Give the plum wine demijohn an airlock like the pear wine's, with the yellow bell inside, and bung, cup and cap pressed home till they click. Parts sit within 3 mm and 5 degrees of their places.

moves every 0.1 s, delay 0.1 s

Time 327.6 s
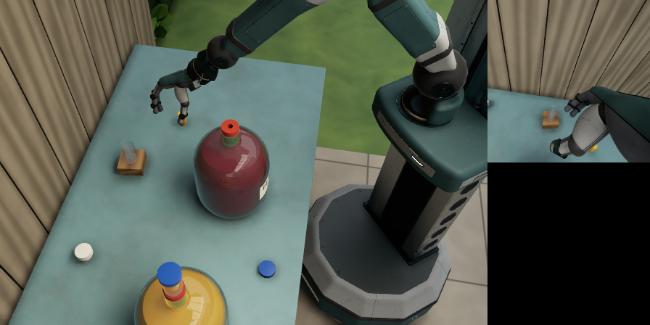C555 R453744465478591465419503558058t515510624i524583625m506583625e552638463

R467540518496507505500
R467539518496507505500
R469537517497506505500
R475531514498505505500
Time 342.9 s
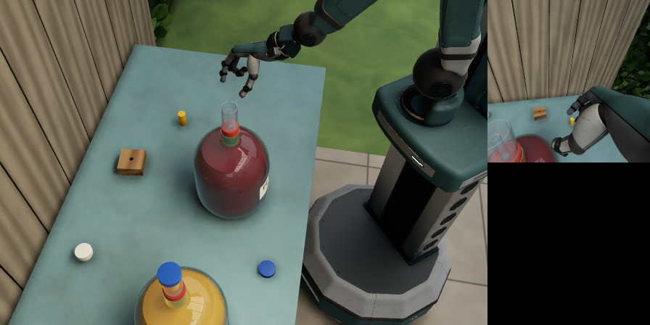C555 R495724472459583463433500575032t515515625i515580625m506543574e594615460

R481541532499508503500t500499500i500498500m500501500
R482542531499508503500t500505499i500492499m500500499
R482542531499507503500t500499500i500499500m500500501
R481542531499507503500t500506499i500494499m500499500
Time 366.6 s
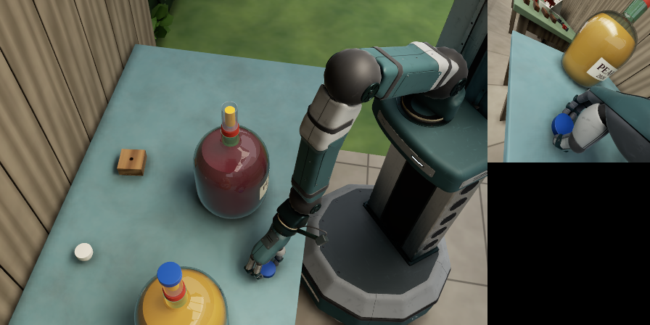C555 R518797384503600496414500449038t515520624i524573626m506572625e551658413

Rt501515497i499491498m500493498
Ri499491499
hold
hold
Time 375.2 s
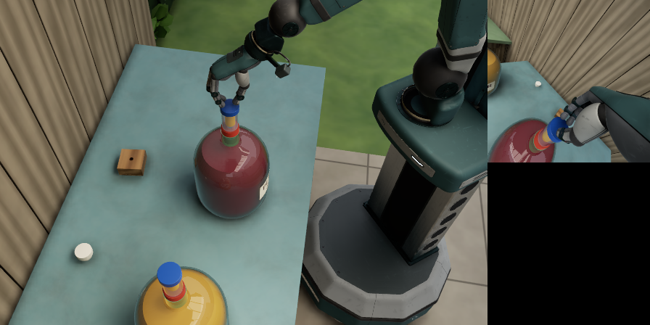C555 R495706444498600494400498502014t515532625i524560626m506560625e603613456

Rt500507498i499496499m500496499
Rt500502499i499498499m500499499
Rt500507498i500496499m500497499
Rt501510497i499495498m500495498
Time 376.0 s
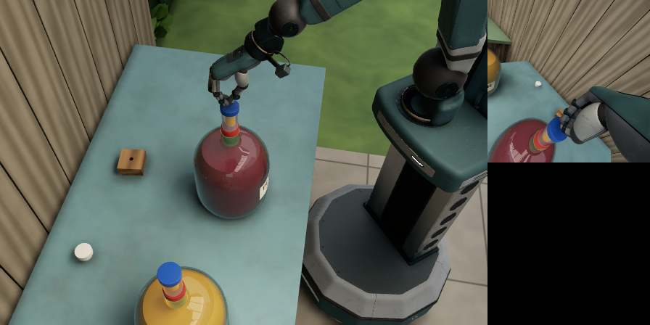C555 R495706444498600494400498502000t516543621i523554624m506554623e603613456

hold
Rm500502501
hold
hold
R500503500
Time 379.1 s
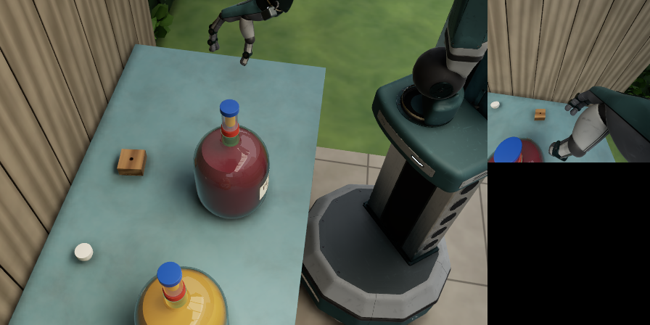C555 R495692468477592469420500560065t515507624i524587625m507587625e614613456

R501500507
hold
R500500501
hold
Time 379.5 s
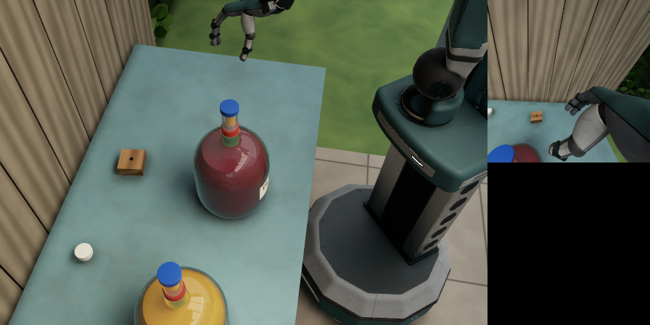C555 R496692471473591468424500565065t515507624i524587625m507587625e614613456

hold
hold
hold
hold
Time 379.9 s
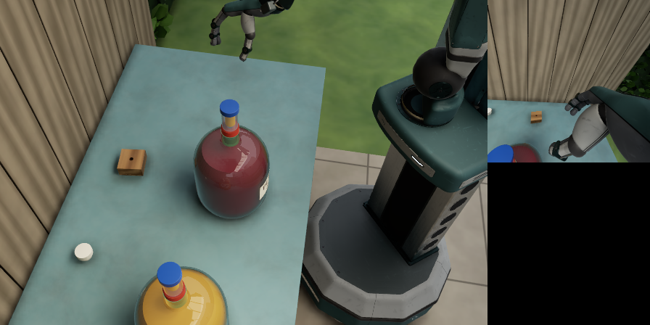C555 R495692472473591468424500565065t515507624i524587625m507587625e614613456

R500500501
hold
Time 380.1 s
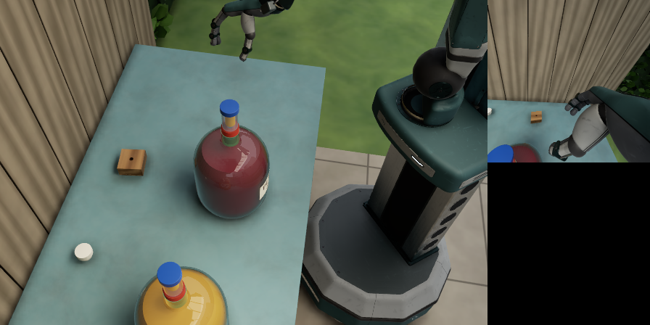C555 R495692472473591468424500565065t515507624i524587625m507587625e614613456

hold
hold
hold
hold
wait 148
done
